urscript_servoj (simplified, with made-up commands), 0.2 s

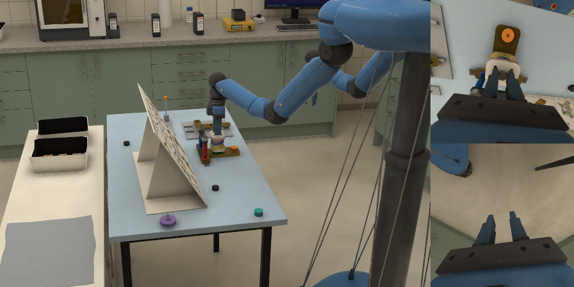R joints 10 30 76 0 -106 60, 599 -308 107, 0 0 -100, 94 34 0, 33. L joints 5 32 73 -1 -105 55, 618 266 111, 0 1 -100, -87 50 1, 20. Torso joints 789. Base. Camera -1028 1677 1065, 69 -59 -42, -65 -76 0
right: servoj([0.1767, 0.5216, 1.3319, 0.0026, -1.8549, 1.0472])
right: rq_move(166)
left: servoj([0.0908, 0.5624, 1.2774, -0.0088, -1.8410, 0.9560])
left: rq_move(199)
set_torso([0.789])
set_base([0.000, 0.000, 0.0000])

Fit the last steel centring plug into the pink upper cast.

right: servoj([0.1761, 0.5235, 1.3285, 0.0023, -1.8541, 1.0477])
left: servoj([0.0908, 0.5632, 1.2692, -0.0092, -1.8358, 0.9561])
left: rq_move(170)
set_base([0.000, 0.000, 0.0003])
